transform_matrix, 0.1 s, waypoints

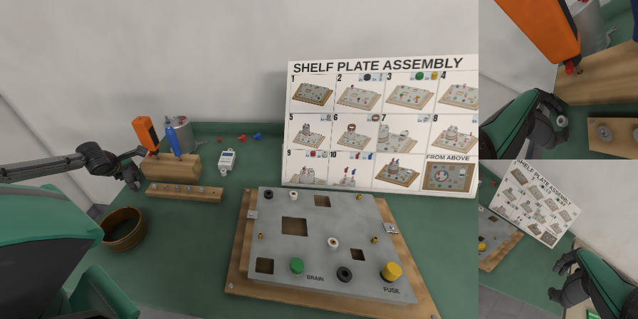R 430 -333 332, 0 0 -100, 94 34 0, 31, tips 15 24 124, 24 70 126, 6 70 125, -10 40 66, -22 39 59. L 310 646 18, 0 0 -100, -58 -81 -1, 36, tips 15 -21 125, 24 -72 125, 6 -72 125, -10 -40 66, -22 -40 59. Base. Head 34 33. Camera 135 50 492, 61 47 -64, 56 -83 -8
right matrix: -0.338 0.941 0.000 0.430 0.941 0.338 -0.003 -0.333 -0.003 -0.001 -1.000 0.332; gripper: 0.031; thumb: 0.015 0.024 0.124; index: 0.024 0.070 0.126; middle: 0.006 0.070 0.125; ring: -0.010 0.040 0.066; little: -0.022 0.039 0.059
left matrix: 0.813 -0.583 0.004 0.310 -0.583 -0.813 0.004 0.646 0.001 -0.005 -1.000 0.018; gripper: 0.036; thumb: 0.015 -0.021 0.125; index: 0.024 -0.072 0.125; middle: 0.006 -0.072 0.125; ring: -0.010 -0.040 0.066; little: -0.022 -0.040 0.059
base: 0.000 0.000 0.000
head: 0.600 0.579

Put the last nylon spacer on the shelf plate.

right matrix: -0.349 0.937 0.001 0.430 0.937 0.349 -0.002 -0.332 -0.002 0.000 -1.000 0.331; thumb: 0.015 0.023 0.124; little: -0.021 0.040 0.058
left matrix: 0.813 -0.583 0.009 0.310 -0.583 -0.813 -0.003 0.645 0.009 -0.002 -1.000 0.018; gripper: 0.025; thumb: 0.015 -0.028 0.125; index: 0.024 -0.067 0.125; middle: 0.006 -0.067 0.125; ring: -0.010 -0.040 0.065
head: 0.596 0.579
